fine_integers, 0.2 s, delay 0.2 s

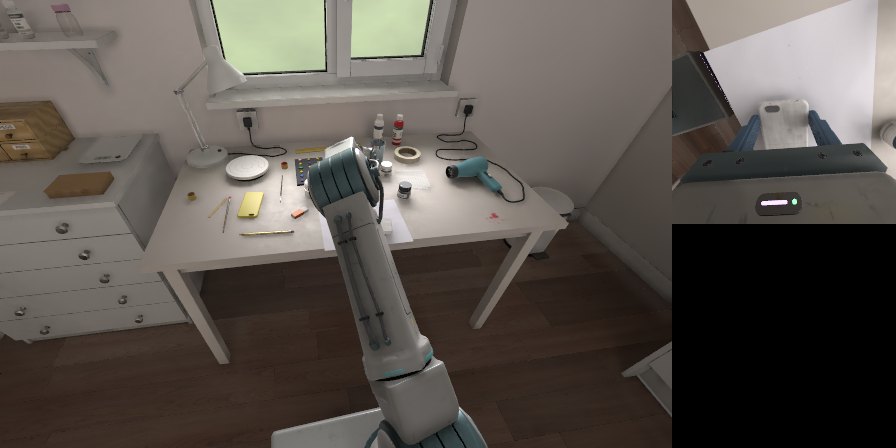R 686 -69 783, -1 0 -100, 97 -24 -1, 69. Base. Head -11 42. Camera 6 134 1420, 72 -14 -67, -20 -98 0
68609,-6944,78289,-24664,-19350,51,6924,0,0,0,-1967,7396

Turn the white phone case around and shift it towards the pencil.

66478,-6383,78765,-19247,-24771,40,6550,-7,0,-2,-1972,7398
